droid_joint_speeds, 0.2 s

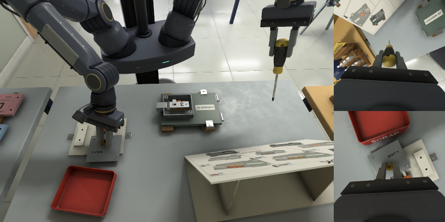R joints 17 41 28 100 102 -53 92, 555 -253 35, 34 -26 -91, -60 -80 0, 18. L joints -32 16 -40 88 -11 55 121, 530 309 241, 38 6 -92, -75 -57 -34, 33. Torso joints 422. Base. Camera 870 -126 582, -56 15 -82, 28 96 -2

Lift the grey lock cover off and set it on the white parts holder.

[0.00, 0.00, 0.00, 0.00, 0.00, 0.00, 0.00, 0.63, 0.00, 0.00, 0.00, 0.00, 0.00, 0.00, 0.00, 0.79, 0.000, 0.000, 0.000, 0.00]
